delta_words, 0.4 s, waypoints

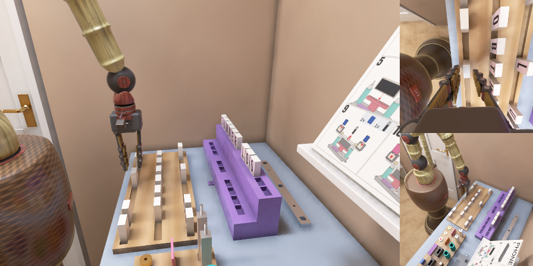R -237 402 734, -1 100 0, 99 1 13, 31. Base. Camera 1303, -1 38 93, 100 2 0

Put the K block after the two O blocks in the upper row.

R right 1 down 31
